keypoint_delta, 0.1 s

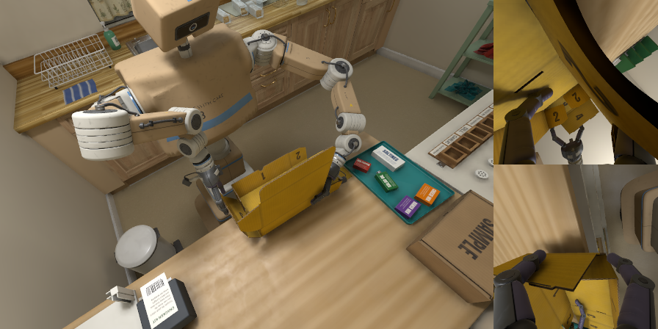R -155 663 352, 22 92 -32, -22 36 91, 91, tips 0 -53 147, 0 55 146. L 140 720 375, -64 44 -63, 34 -57 -74, 58, tips 0 32 146, 0 -43 148. Base. Camera 1609, -9 80 60, 99 12 0

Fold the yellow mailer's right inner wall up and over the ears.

R504500501496505506486500495t500501500i500500500 L494502500509502491505518510t500497500i500484499 B500500500
